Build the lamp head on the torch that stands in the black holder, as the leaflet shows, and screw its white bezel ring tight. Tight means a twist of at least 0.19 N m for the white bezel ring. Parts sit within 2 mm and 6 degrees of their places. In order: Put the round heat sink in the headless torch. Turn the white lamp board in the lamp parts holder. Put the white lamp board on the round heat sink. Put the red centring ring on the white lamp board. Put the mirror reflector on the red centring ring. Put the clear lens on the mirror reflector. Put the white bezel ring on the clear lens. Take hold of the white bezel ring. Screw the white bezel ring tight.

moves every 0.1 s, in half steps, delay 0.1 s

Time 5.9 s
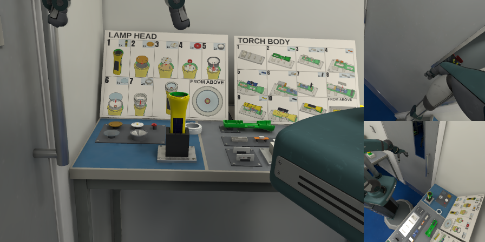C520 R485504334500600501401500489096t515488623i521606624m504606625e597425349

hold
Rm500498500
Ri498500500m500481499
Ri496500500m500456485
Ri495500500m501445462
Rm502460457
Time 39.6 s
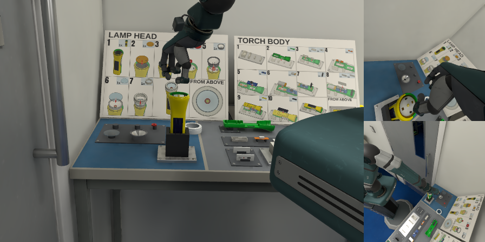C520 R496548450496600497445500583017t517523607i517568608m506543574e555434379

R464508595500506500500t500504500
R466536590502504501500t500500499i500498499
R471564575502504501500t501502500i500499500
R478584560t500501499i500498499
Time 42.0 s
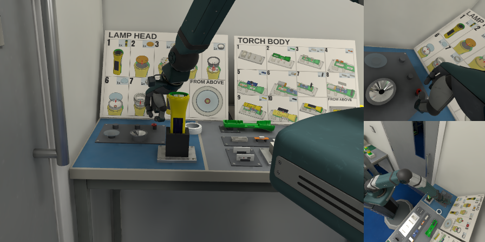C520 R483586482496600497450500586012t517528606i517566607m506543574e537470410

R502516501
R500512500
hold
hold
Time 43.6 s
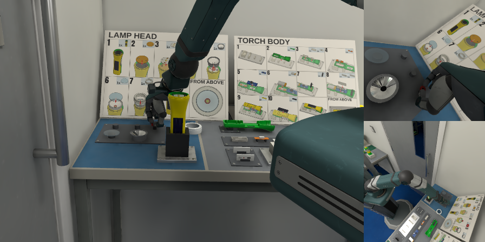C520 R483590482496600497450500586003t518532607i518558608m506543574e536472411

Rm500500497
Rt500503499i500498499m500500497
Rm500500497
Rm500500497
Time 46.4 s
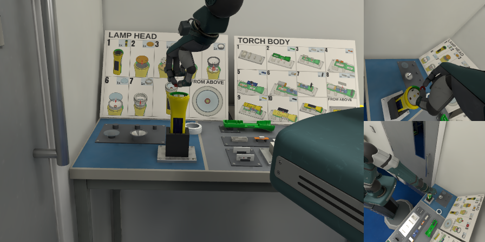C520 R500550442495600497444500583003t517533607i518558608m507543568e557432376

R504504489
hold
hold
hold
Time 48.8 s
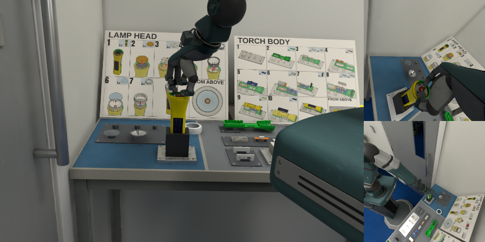C520 R501554439496600497444500583008t517530607i518563608m507543570e556432377

R500496500
R500490500m500500501
R500480500
R500466500
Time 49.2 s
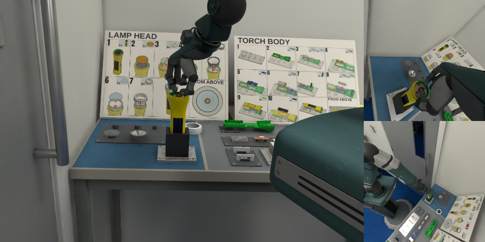C520 R501553439496600497444500583008t517530607i518563608m507543573e556432377

R500452500m500500501
R500444500
R500448500
R500460500
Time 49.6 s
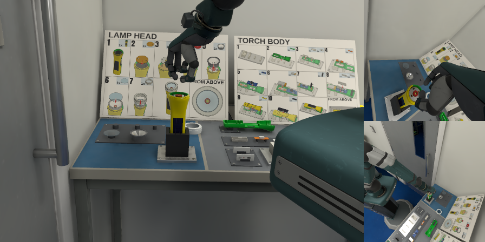C520 R501544439495600497444500583008t517530607i518563608m507543574e561429371

R500476500
R500490500
hold
R500500500
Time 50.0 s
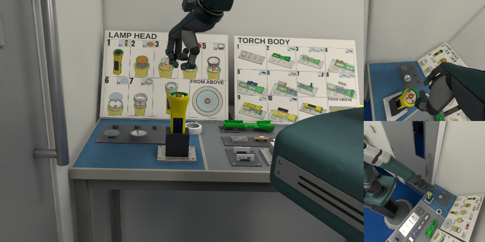C520 R501539439495600497444500583008t517530607i518563608m507543574e563427368

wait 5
Rt500499501i499501502
Rt501494508i498510511
Rt501479517i497525517
Rt499466516i498533513
Rt498467507i501526504
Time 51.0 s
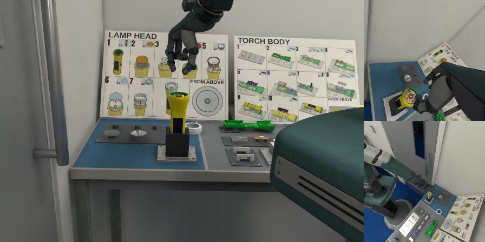C520 R501539439496600497444500583031t518517620i514583624m507543574e563427368

Rt497479500i501513499
Rt498490498i501507498
Ri500506498
hold
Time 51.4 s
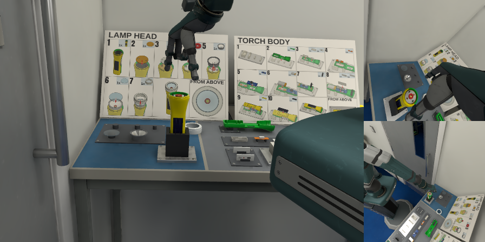C520 R501539439496600497444500583070t515489623i515604624m507543574e563427368

R491500508501498498500t500512501i500489501
R477500520501496498500t500511501
R459502533503494499500t500514501i500485501
R445502545503492499500t500512500i500487500
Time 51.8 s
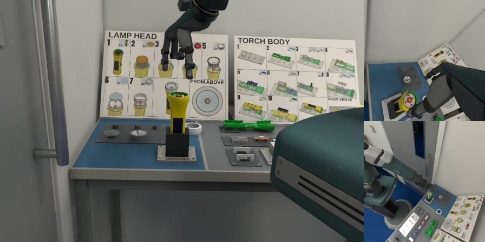C520 R498539442497600497442501582055t515499624i515594625m507543574e562428370

R433504555503490497500t500508500i500499500
R424508563503490497500t500505500i500496500
R425524561503490497500t500504500i500496500
R434550552503492499500t500502500i500496500
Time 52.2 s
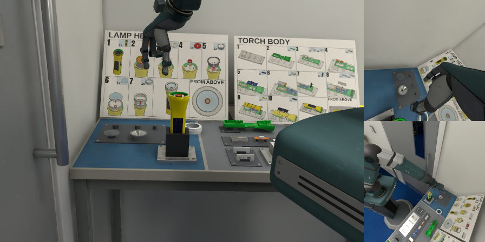C520 R484540454499600498437501577041t515508625i515586626m507543574e553434379

R454576537503494499500t500508500i500492500m500500498
R473594523t500501500i500498500m499500500
R485602512t500506500i500493500m500500499
R491604508t500498500i500503500m500500501
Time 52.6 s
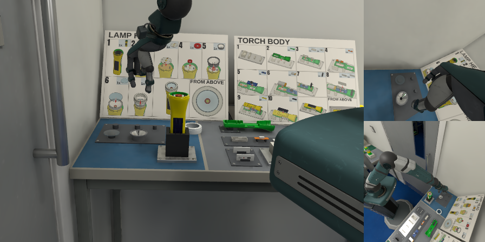C520 R475556461501600499434501575033t515513625i515580626m506543573e542445390

R494594504
R497582503
R500564500
R500548500
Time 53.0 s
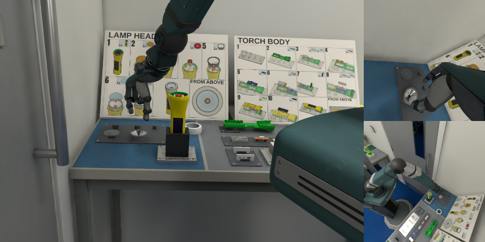C520 R474575462501600499434501575036t515512625i515582626m506543574e535456398

R500530500
hold
hold
hold
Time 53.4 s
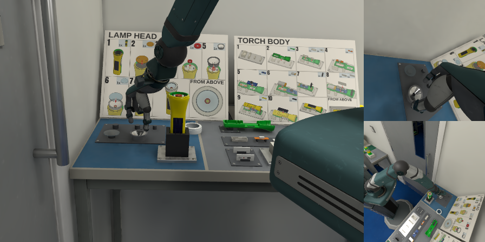C520 R474580462500600500434501575036t515512625i515582626m506543574e533461400

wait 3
R500514500
R500528500
R500534500
R500528500
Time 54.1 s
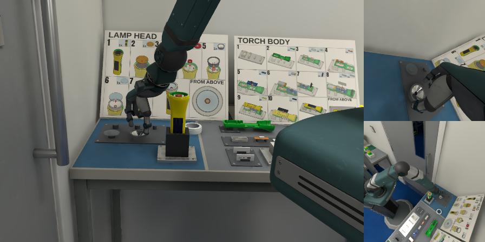C520 R474584462500600500434501575036t515512625i515582626m506543574e532462401

R501522498
R500514500
R500508500
hold
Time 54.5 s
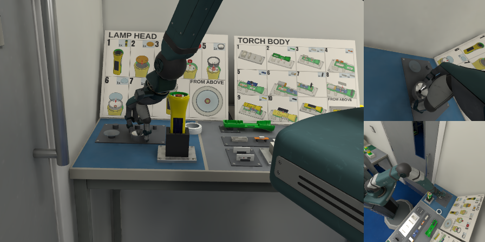C520 R474588462500600499434501575036t515512625i515582626m506543574e531466402

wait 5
Rt500505500i500495500
hold
Rt500505500i500495500
Rt500504500i500495500
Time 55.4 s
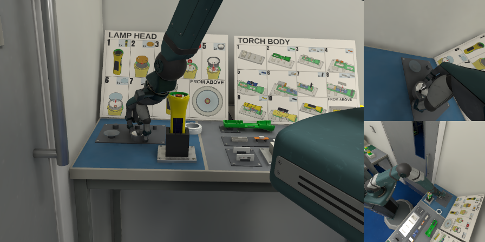C520 R474588462500600500434501575031t515515625i515579626m506543574e531466402

Rt500504500i500495500
Rt500504500i500495500
Rt500500499i500499500
Rt500503499i500496499m500500499
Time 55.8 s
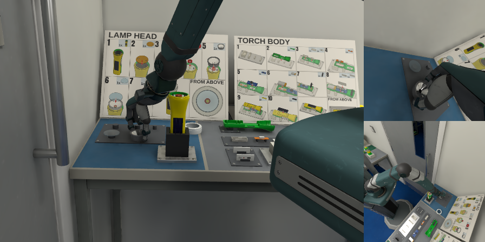C520 R474588462500600500434501575025t515518625i515574626m506543574e531466402

Rm500500497
Rt500505500
Ri500497500m500500497
Rm500500497
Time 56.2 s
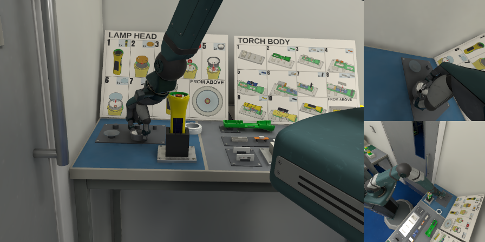C520 R474588462500600500434501575024t515519624i515573625m506543571e531466402

Ri500496500
R500496500
R500488500
R500476500
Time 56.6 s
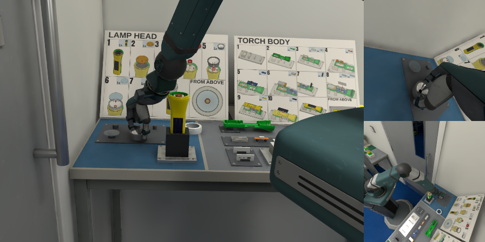C520 R474588462500600500434501575024t515519624i515573626m506543569e531466402

R500468500
R500458500
R503452499500500500500
R503442497
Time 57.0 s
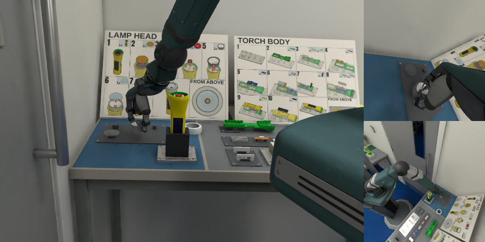C520 R474580462500600500434500575024t515519625i515573626m506543569e533461400

R506434496
R506424496
R506418494
R509410492
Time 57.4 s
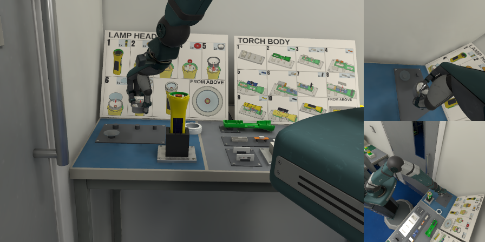C520 R475566461500600500434500575024t515519625i515573626m506543569e537453396

R512402489
R529408478
R551428456500502500500
R568458441
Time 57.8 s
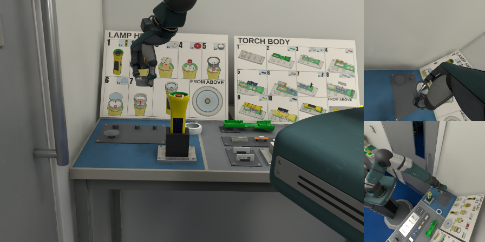C520 R479547457500600500434500575024t515519625i515573626m506543569e545442387

R574484436498504499500
R571502439
R561506449498502499500
R549506460498502499500
